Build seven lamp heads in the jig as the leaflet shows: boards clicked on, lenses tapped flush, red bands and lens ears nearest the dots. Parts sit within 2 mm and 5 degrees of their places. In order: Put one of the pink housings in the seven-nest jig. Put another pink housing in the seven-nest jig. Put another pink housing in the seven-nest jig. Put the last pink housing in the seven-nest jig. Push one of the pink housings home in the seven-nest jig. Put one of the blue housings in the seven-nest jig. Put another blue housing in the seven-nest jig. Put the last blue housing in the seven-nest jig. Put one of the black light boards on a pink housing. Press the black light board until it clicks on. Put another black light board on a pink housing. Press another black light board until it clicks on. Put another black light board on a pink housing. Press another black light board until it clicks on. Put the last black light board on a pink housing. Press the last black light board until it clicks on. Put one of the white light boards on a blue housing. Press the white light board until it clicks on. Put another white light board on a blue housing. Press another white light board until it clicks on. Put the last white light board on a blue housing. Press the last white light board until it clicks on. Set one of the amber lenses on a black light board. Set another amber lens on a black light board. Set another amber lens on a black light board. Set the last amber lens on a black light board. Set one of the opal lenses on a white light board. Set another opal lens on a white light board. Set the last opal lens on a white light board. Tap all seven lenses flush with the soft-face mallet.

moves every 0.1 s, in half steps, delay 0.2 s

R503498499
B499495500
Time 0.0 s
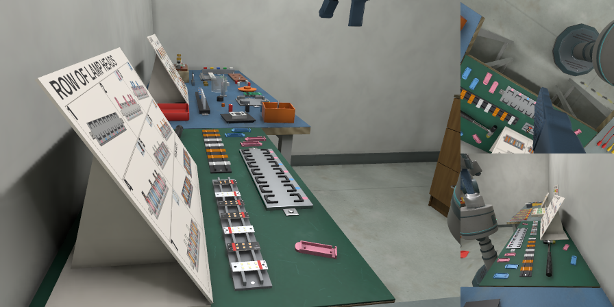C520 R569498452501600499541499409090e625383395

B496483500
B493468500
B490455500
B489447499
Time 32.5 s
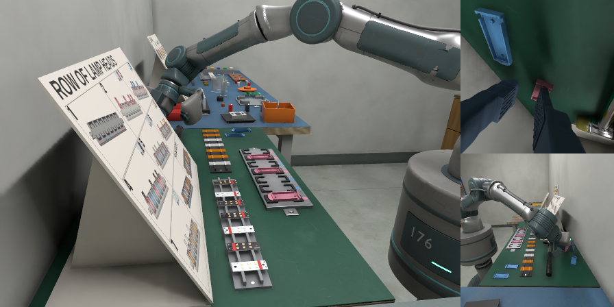C520 R444574456462575446589514457027e549493451

R521500541
R517500532
R513500520
R507498507
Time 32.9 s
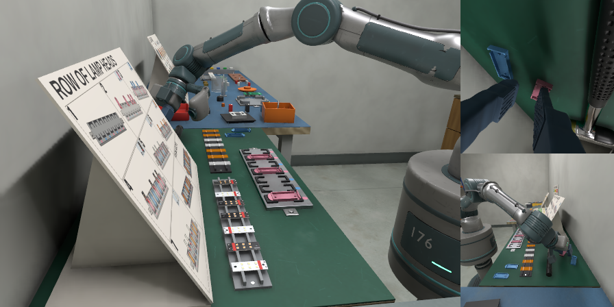C520 R447573465462575446589514457027e551494456

R502494498
R501484494
R501476496
hold
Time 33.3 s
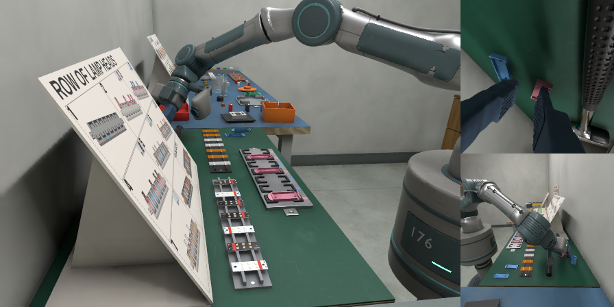C520 R448573466462575446589514457027e552494457

hold
R502496498
hold
hold
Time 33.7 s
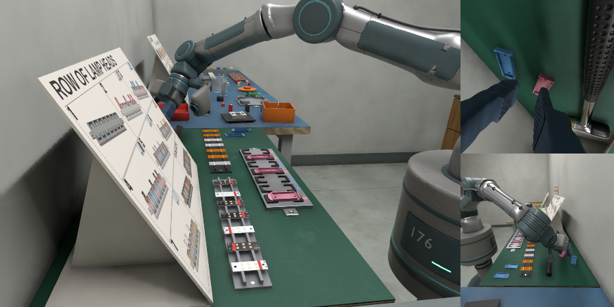C520 R448571466462575446589514457027e552493457

hold
R504496497
R506496497
hold
hold
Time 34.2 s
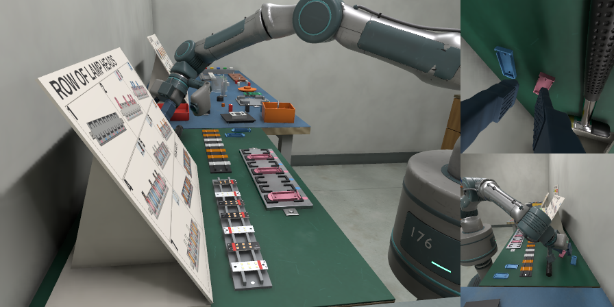C520 R448570466462575446589514457027e552493457

hold
R504482499
R506470499
R525470502
R545484505
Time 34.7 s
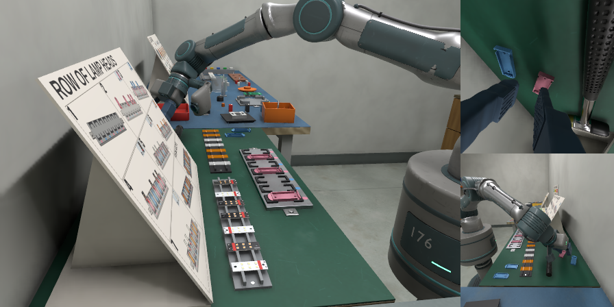C520 R448570466462575446589514457027e552492456

R566492509500504500500
R574496508502508498500
R556496505505522493500
R529496500508538490500
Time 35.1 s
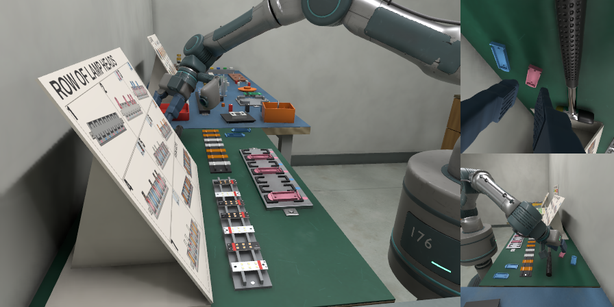C520 R456566467461575446589514456027e557482457

R510498497512560482500
R506496498512578476500
R502494499509580476500
R501494502504574478500
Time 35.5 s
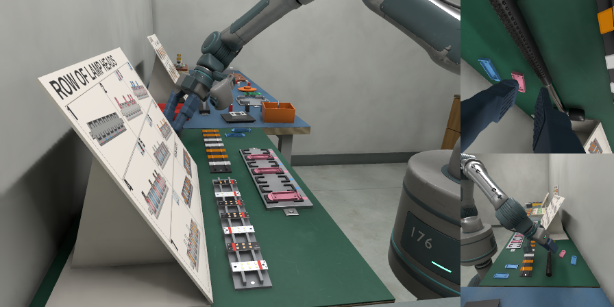C520 R463566468454580462575511435027e565467451

R502498501502570478500
R503498499499572478500
R502496496496574479500
R500494500493576478500
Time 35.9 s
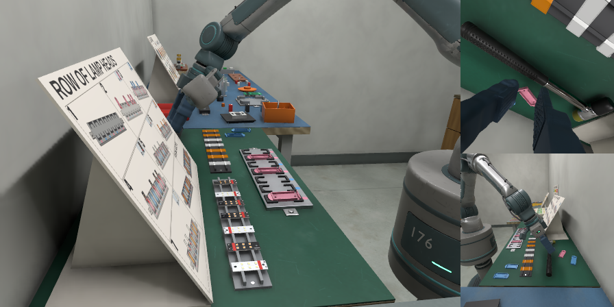C520 R464567468457590493525505403027e566458439

R498496500486584477500
R496496498481594479500
R491498498475602481500
R483498497471608485500
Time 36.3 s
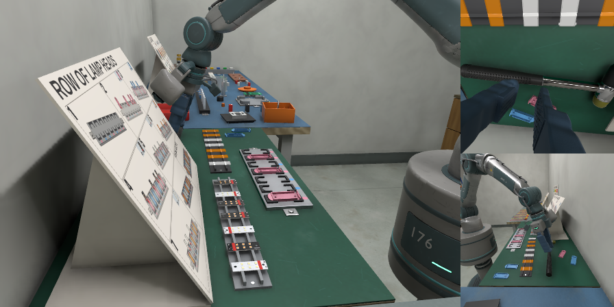C520 R463566468470595506477499403027e562461436

R475498496468610491500
R471498493467610498500
R467496493469608506500
R466496494472602510500
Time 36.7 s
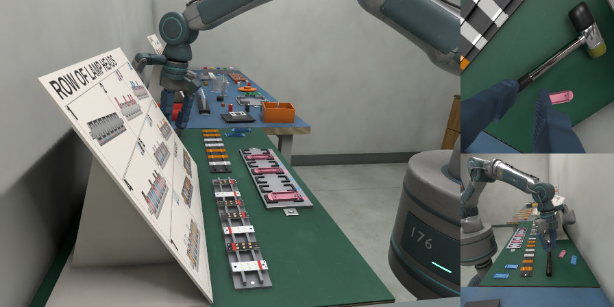C520 R458566468487599502411489455027e553474438

R469498493479586512500
R473496494485566513500
R471496491490542511500
R469496490496522506500
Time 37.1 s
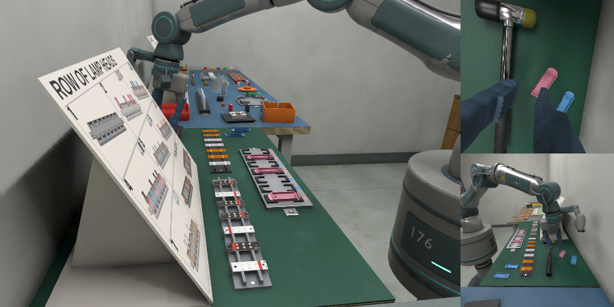C520 R452566467481598496403482518027e552477439

R474506492499508503500
R488514494
R497518499
R502520499
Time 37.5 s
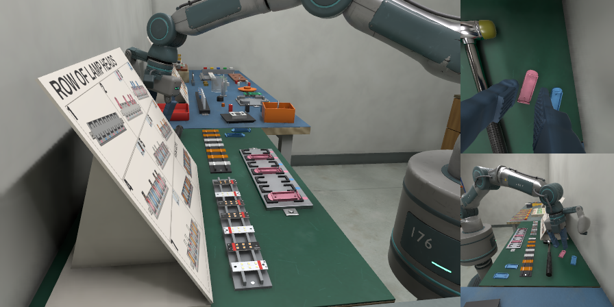C520 R446567465476597496410479538027e550481438

R502514499
hold
R504496500
R504496500
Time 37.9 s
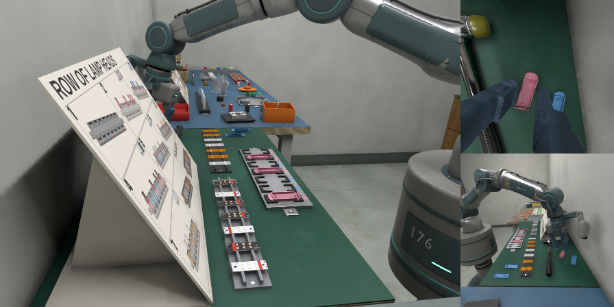C520 R445571465476597496410479538027e548483438

hold
R499506498500502500500
R498516496500504500500
R498524496
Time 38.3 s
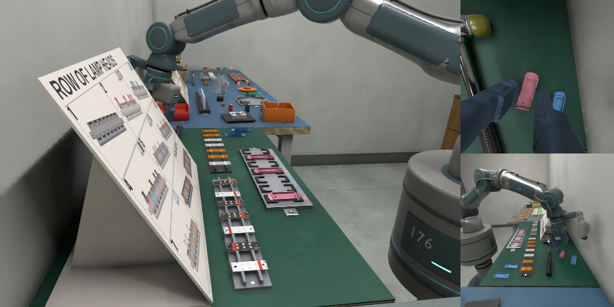C520 R445571465475597496410479538027e549483439

R502522499
R504514500
hold
R502500499
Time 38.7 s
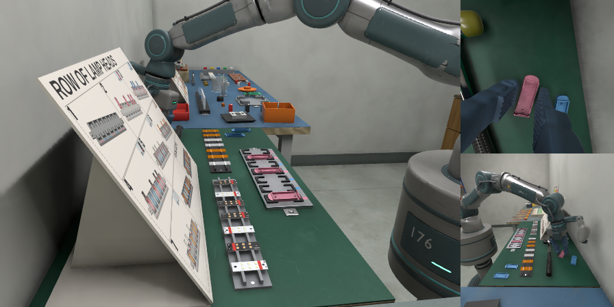C520 R444576465476597496411479540027e547485439

R502500499500500500491
hold
hold
hold
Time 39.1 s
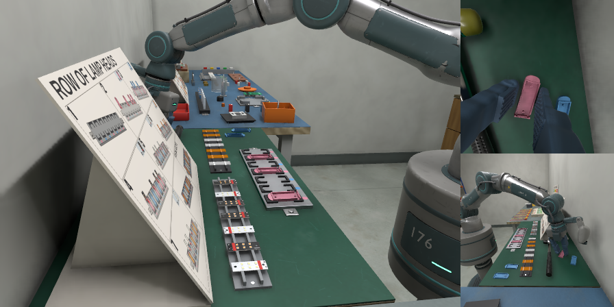C520 R445576465476597496411479540020e547486439

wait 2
R502480499
R506460499501502502500
R528434497501508502500
R554428492497516499500
